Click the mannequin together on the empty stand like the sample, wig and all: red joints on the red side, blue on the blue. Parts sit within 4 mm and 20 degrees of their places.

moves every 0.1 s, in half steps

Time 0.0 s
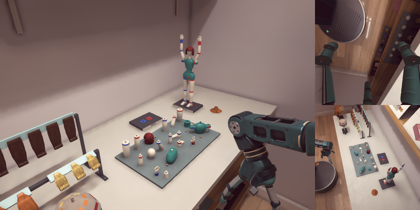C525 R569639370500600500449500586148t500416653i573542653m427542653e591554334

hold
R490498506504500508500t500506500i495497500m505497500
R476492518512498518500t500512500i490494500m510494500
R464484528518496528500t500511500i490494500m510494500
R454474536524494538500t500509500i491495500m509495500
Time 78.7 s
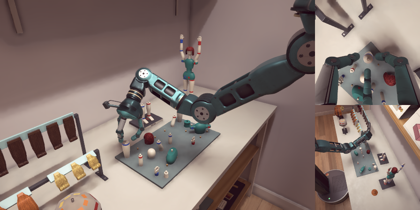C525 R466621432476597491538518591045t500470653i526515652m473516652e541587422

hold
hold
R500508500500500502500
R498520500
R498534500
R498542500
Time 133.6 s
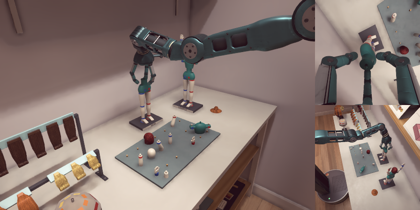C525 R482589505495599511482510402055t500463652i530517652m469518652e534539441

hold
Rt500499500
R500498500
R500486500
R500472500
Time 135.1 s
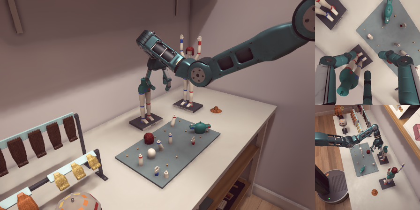C525 R506593491514599508457513411061t500461652i534519652m467519652e539557433

R588572475510530490500
R588574473512528490500
R590574473514528492500
R590572471514528494500
R590568469514528496500
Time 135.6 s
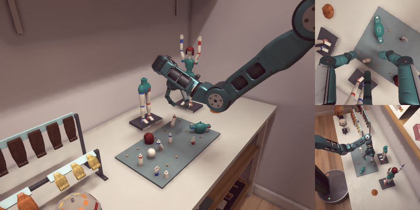C525 R527610484522596514439525425061t500461652i534519652m467519652e554577424

R586566469514528496500
R578556471514526498500
R566546474510524498500
R554534476508522498500
R540526480506518500500
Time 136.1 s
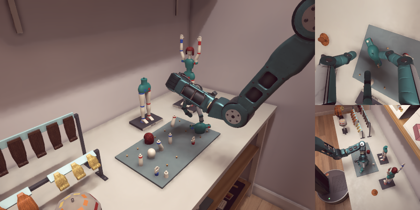C525 R547624476528594519424534445061t500461652i534519652m467519652e567587415

R522514488504510500500
R506504496500504500500
hold
hold
R498510500
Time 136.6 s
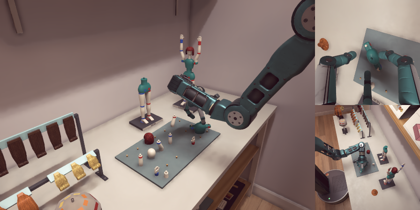C525 R549625475528594519422534448061t500461652i534519652m467519652e569588414

R496522498
R498534498
R498542500
R500542500
R500534500
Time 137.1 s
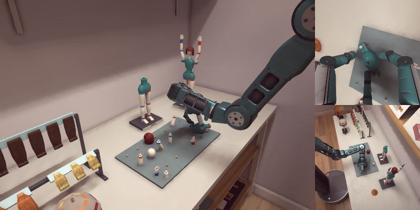C525 R549634475529594519422534448061t500461652i534519652m467519652e569588413

R500526500
R500518500
R500510500
hold
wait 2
Rt500505500i495497500m505497500
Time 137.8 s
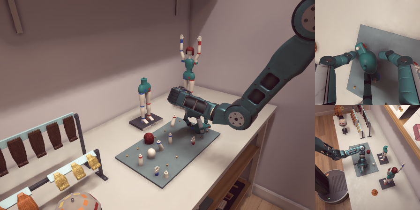C525 R548638475528594519422534448061t500461652i534519652m467519652e569589413

Rt500511500i490494500m509495500
Rt500512500i490494500m510494500
Rt500503499i496498499m504498499
Rt500509497i488493495m513493495
Rt500517493i478487489m522487489
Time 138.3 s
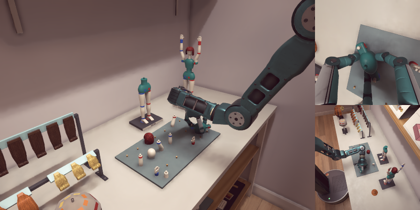C525 R548638475528594519422534448041t500471651i525514652m475514652e569589413

Rt500522491i473484485m527484485
Rt500519492i473484485
R500490500t500517492m525486486
R500474500
R496458502t500516493m524487487
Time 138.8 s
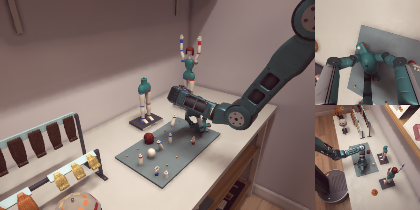C525 R549635475528594519422534448036t500475651i524514652m477513651e569589413

R490446506500496500500i474485486m524487487
R472436516500492498500
R448426526500486496500
R426418536498482496500m524488487
R414414543498480498500m524488487
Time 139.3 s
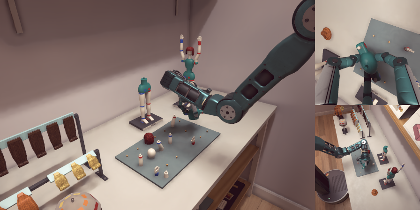C525 R539618481528594521428535440036t500475651i524514652m477513651e561583418

R408414543498480498500i474486486m524488487
R406414543498478498500i474486486m524488488
R408412541498476500500t500515493i474486486m524488488
R406412539498474500500i474486486m524488487
R408414539500474500500i474486486m524489487
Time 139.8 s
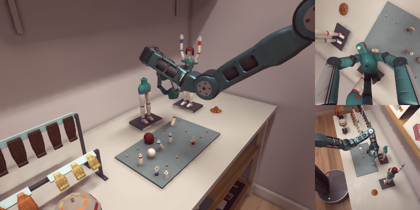C525 R514596492525594524442535426036t500475651i524514652m477513651e542564428

R408414539500472502500i473486486m524489487
R410416537500470504500t500516493i473486485m525489487
R414420535500468504500i473486485m525489487
R420430531502468504500i473486485m525489487
R428442528502470504500i473486485m525489487
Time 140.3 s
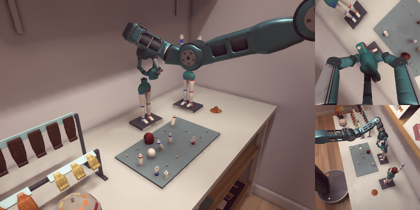C525 R491575502517594530463534413036t500475651i524514651m477513651e530540434

R442462524502476506500i473486485m525489487
R456482518502482506500i473486485m525489487
R474506510502488504500i473486485m525490487
R488522504i473486485m525490487
R498524502i473486485m525490487
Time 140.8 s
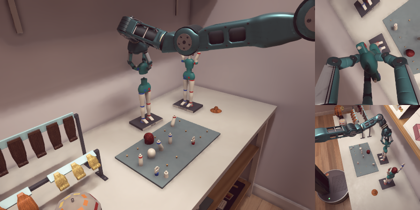C525 R481572506510594533475534409036t500475651i524514651m477513651e527530435

Ri473486485m525490487
R502504500i473486485m525490487
Ri473486485m525490487
Ri473486485m525490487
R500500500498498498500i473487485m526491487
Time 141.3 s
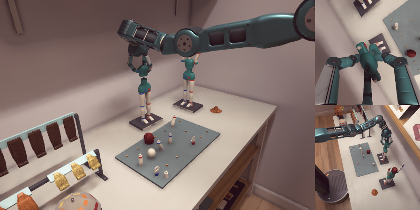C525 R482574506509594533475534409036t500475651i524514651m477513651e527531435

R502506502494494496500i473487485m526491487
R502510504494492498500i473487485m526491487
R502510502i473487485m526491487
R502510500i473487485m526491487
R500508498i472487485m526491487
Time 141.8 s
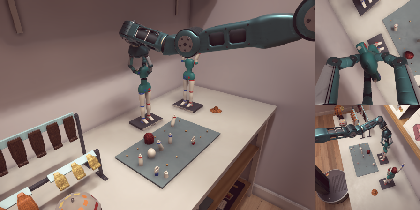C525 R482576506509595530479532407036t500475651i524514651m477513651e528532436

R500508500t500515493i472487485m526491487
R500506500i472487485m526491487
R500506500i472487485m526491487
Ri472487485m526491487
Ri472486485m526491487
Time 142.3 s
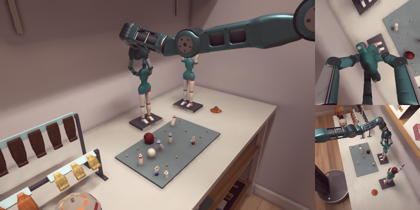C525 R482578506509595530479532407036t500475651i524514651m477513651e528532436

Ri471486484m527491487
Ri471486484m527491487
R500502500i471486484m527491487
R500510500i471486484m527491487
R502516500i471486484m527491487
R502520500i472487485m527491487
R502522500i472487485m527491486
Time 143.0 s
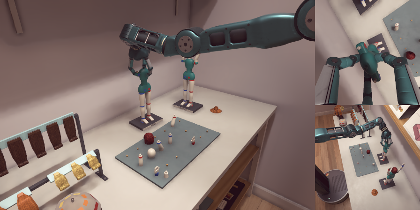C525 R482579506509595531479532408036t500475651i524514651m477513651e528532436

R500522500498500498500t500516493i472487485m528491486
Ri472487485m528491486
Ri472487485m527491486
Ri472487485m527491486
R502512500i472487485m527491486
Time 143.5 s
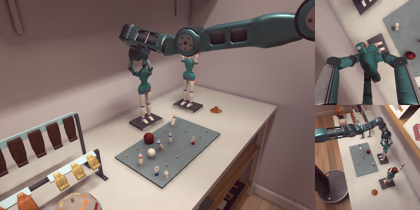C525 R482579506509595531479532408036t500475651i524514651m478513651e528531436

R502500500i472487485m527492486
R500494502i472487485m528492486
R500494502i472487485m528492487
Ri471487485m528492487
R502494498i471486484m528492486
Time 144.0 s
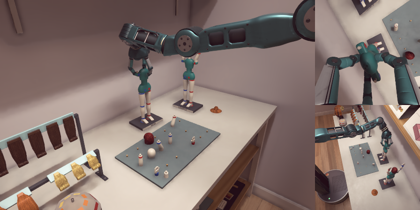C525 R482579506510595530479531407036t500475651i524514651m478513651e528532436

Ri469486483m528492486
Ri469485482m528492486
Rt500508497i483492493m515495494
Rt500501500i500500501m501500500
Rt500499500i501500500m499500500
